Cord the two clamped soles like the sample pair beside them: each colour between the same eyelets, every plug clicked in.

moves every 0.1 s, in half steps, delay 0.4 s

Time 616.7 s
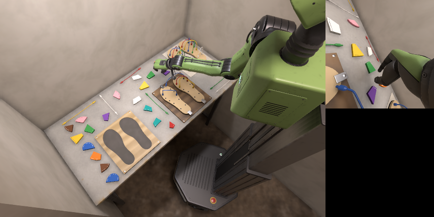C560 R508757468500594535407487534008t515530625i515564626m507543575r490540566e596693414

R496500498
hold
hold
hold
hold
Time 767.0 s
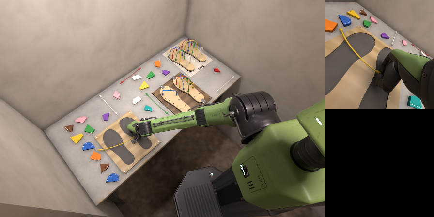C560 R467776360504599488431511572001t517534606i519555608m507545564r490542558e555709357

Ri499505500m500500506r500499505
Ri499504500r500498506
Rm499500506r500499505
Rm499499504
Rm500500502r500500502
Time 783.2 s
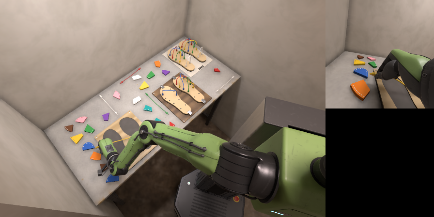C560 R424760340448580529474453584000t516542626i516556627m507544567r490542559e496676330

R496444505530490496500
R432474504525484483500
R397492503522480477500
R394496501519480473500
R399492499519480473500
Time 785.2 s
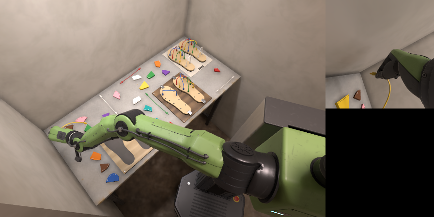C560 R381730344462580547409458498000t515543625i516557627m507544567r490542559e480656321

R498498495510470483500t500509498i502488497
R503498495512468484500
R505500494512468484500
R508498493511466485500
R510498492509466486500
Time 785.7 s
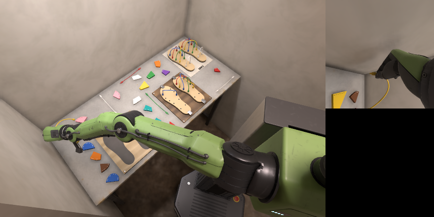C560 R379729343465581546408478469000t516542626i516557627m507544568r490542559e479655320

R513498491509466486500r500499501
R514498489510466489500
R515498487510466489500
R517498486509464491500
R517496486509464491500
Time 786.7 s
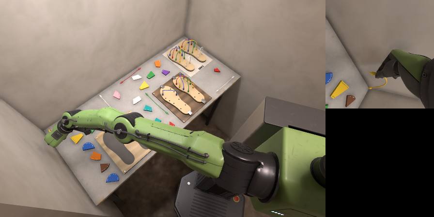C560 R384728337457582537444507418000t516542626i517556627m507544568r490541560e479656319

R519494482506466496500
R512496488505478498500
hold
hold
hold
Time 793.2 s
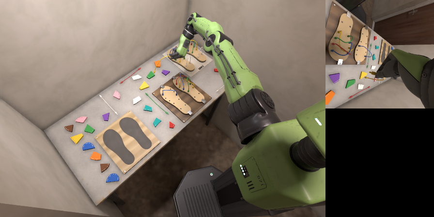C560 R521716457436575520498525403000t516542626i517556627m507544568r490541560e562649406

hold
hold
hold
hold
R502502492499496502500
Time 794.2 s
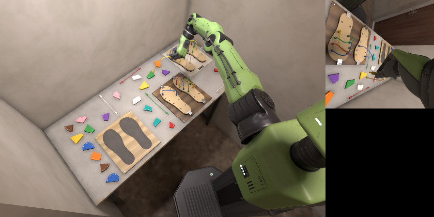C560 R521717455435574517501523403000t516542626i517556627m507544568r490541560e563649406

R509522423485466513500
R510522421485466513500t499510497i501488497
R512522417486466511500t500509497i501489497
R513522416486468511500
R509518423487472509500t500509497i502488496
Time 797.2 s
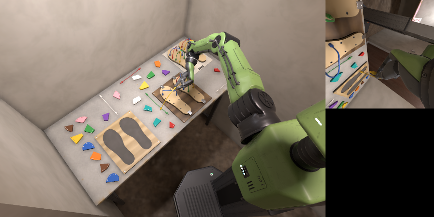C560 R526728413419537455556529423000t515543625i516557627m507544568r490541560e570650406

hold
R502500501
hold
hold
R501500498
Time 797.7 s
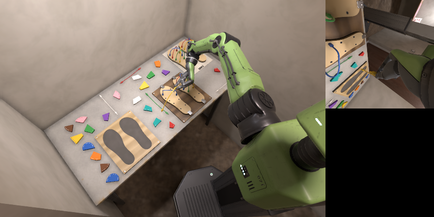C560 R527728413419537455556530423000t515543625i516557627m507544568r490541560e570650406

hold
hold
hold
hold
hold
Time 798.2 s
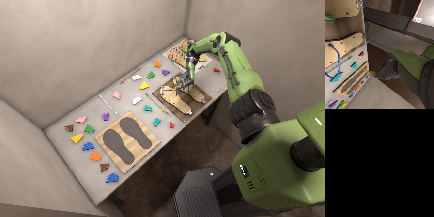C560 R527728413419537455556530423000t515543625i516557627m507544568r490541560e570650406

hold
hold
hold
hold
R501508503499508497500
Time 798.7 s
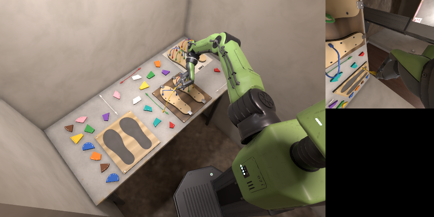C560 R527728413419537455556530423000t515543625i516557627m507544568r490541560e570650406

R501518507497518497500
R503528508494526495500
R503536508492532494500
R504540506489536490500
R503542503487536490500
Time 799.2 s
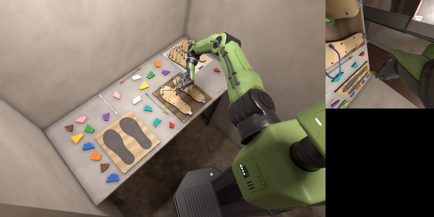C560 R527730414417538460552528419000t515543625i516557627m507544568r490541560e572652406

R500544500486536491500
R500546496484534492500
R500548491482534492500
R499548488480532491500
R496548485480532491500
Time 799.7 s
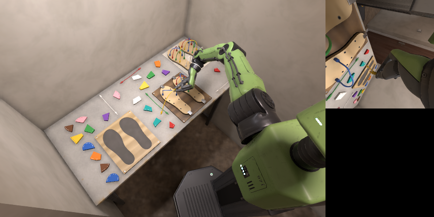C560 R527741416411542483525516405000t515543625i516557627m507544568r490541560e580662402

R495550482479530493500
R495548482483528494500
R497544488489522495500
R499532493495516497500
R499522497498510499500
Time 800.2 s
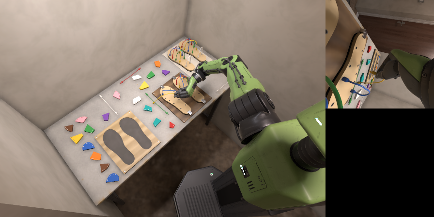C560 R526754414412547502496497400000t515543625i516557627m507544568r490541560e584675395

R500512500
R501506498500502500500
hold
hold
hold
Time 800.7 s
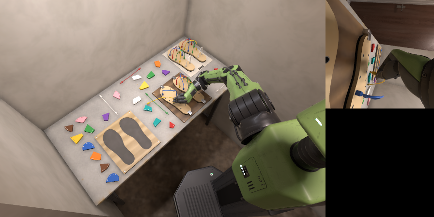C560 R526762412414549511483492402000t515543625i516557627m507544568r490541560e585681391

R499502502500502500500
R499506502500504500500
R500508500500504500500
R500508500500504500500
R500508500500504500500
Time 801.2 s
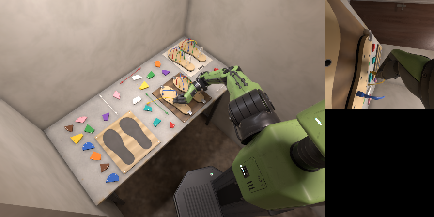C560 R526762412414549512482491402000t515543625i516557627m507544568r490541560e585682390

R501508498500504500500
hold
R500504500500502500500
Rt500509497i502487496
R500502500
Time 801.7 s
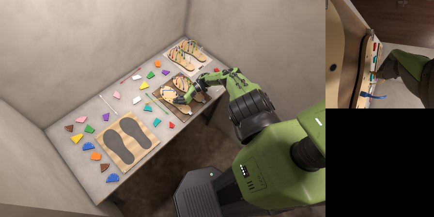C560 R526764413414549515478491403000t515543625i516557627m507544568r490541560e585684389

Rt500510497i502486496m500500499r500501499
Rt500512497i502485496r500501498
Rm500500498
R503504499
R505508498500502500500
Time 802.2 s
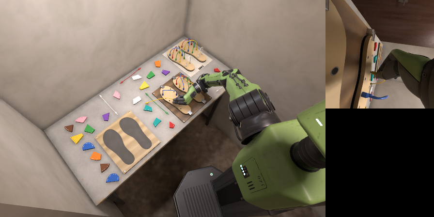C560 R526765412414549516477491403000t515542625i516557627m507544568r490541560e585684388

Ri502487496
R502504501t503513496i502491497
Rm500500501
hold
hold
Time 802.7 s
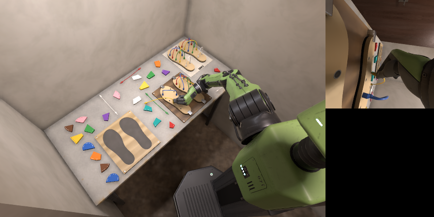C560 R527766412414549516476491403000t513542626i517549625m507544566r490542558e585685388

R500500500t504511497i501493497r500500501
Rt504503498i500500499m500499503r500499504
R500500500t503494499i498508500m500500506r500498506
Rt503492499i498513501m500500506r500499506
Ri498511500m500500505
Ri498508500r500500502
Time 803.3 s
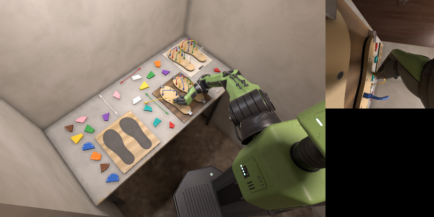C560 R527766412414549516476491403000t512542626i518549625m506544567r490542559e585685388

Ri499502500
hold
hold
R499498502496500494500
R497496503492502488500
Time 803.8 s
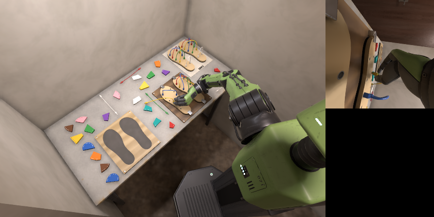C560 R527766412414549516476491403004t515533625i516561625m507544574r490540566e585685388

R494494504488504483500
R492494503486504478500
R493494501483506475500
R491492500484506477500
R492494498487506481500
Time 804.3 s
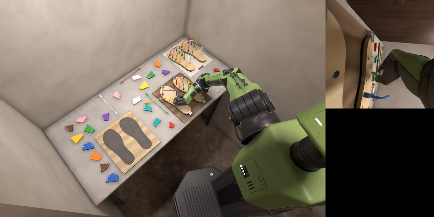C560 R526765413418556515474488404004t515533625i515561625m507544574r490540566e585682390

R495496497490506484500
R497496497492504488500
R499496497496502494500
R501498498499500497500
hold
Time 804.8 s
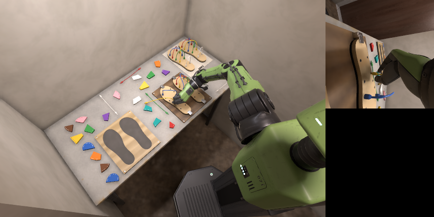C560 R525765413432572510466481408004t515533625i515561625m507544574r490540566e585675394

hold
hold
R498500499499502502500
R496502500498502504500t500505500i500496500
Rt500506500i500495500
Rt500506500i501495500
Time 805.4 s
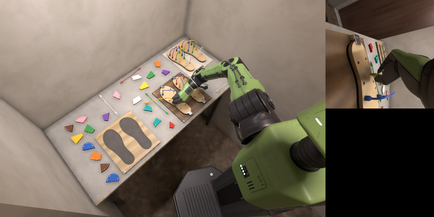C560 R525764413434575510465481408004t515533625i515561625m507544574r490540566e585674395

Rt500506500i501494500
Rt500506500i501495500
Rt500501499i501494499
Rt501506498
Rt501511497i501490497m500500498r500500498
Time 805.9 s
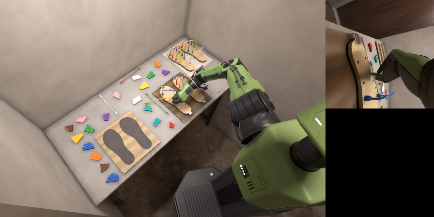C560 R524765413433574510464480409000t515539625i516556626m507544574r490540566e585675395

Rt501515495i502487495m500500497r500500497
Rm500500497
Rm500500497r500500497
Rt501513496i502488496m500500497r500500497
R500500500502500501500t501510497i502490497m500500497
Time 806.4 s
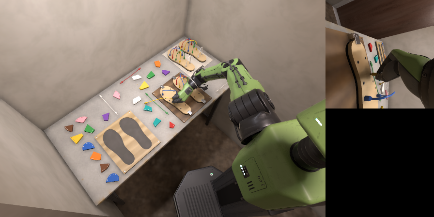C560 R525765413433574510464480409000t515540625i516555626m507544573r490540564e585675395

R503500499506494501500t501511497m500500497r500500497
R505500498513490501500t501512496i502488496m500500497r500501498
R505500498517488501500t501513496m500500497r500501498
R503500497515488500500t501511497i501490497m500501498r500501499
R503500497512492499500
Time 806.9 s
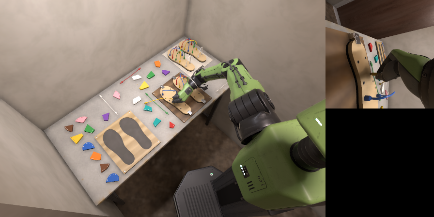C560 R525764413433573510466482408000t515540625i516555626m507544568r490540560e585675395

R503502499
Rm500500501
R500502500i502489496
Rr500500501
hold
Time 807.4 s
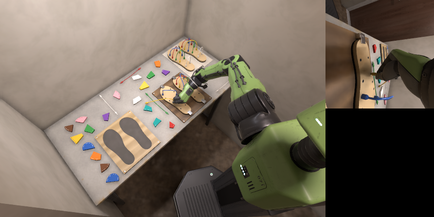C560 R526764412432572513474492404000t515540626i516555626m507545565r490541558e586672397

hold
hold
R498500499495506487500
R496498500491512472500
R493498501491516467500
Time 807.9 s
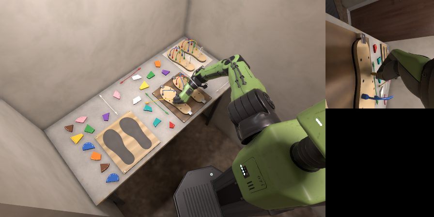C560 R526765412432572513473492404000t514541625i516556626m507545566r490541559e586672397

R494498499490518469500
R496498500487520470500
R497498501487522470500
R496498500488524473500
R496498500487526476500
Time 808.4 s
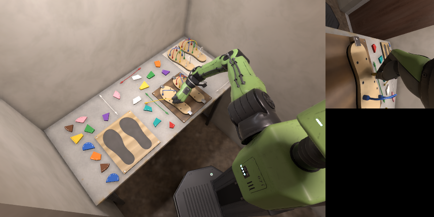C560 R525765412449585514462492408000t514541625i516556626m507545566r490541559e583665400

R497498501488530479500
R497498501488530479500
R497500501487530481500
R497500501486528483500
R498502499492520490500r500500499
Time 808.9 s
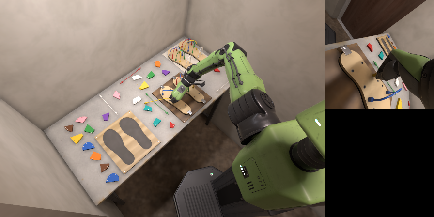C560 R525764412473596512441494419000t514541625i516555626m507545566r490541559e579659403

hold
hold
hold
Rr500500501
hold
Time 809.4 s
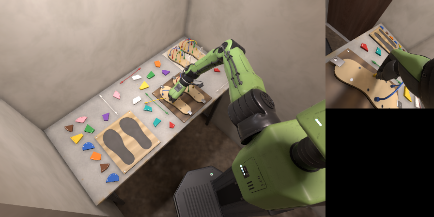C560 R524765412487599508426495433000t514541625i516555626m507545566r490541559e577657404

R503502499
R505502498
R508502497
hold
R503502499
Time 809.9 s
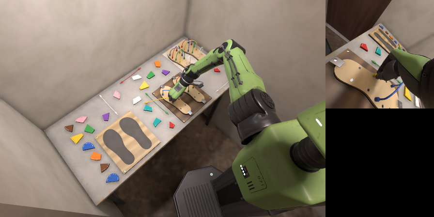C560 R525765412487599508426495433000t514541625i516555626m507545566r490541559e577657404

hold
hold
hold
R503504499
R504506500498502499500
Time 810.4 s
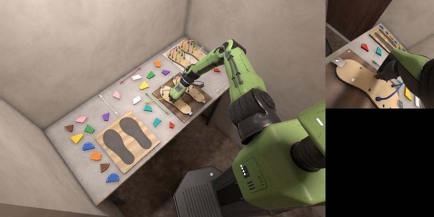C560 R525765412487599508426495433000t514541625i516555626m507545566r490542559e578657404

R502506501498504499500
R502504501500502500500
hold
hold
R503504499500502500500
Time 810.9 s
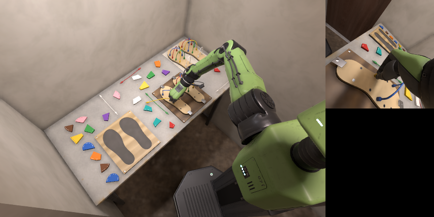C560 R525765412487599507425495434000t514541625i516555626m507545566r490542559e578658403

R503508499500504500500
R503506499500504500500
hold
R504504500
hold
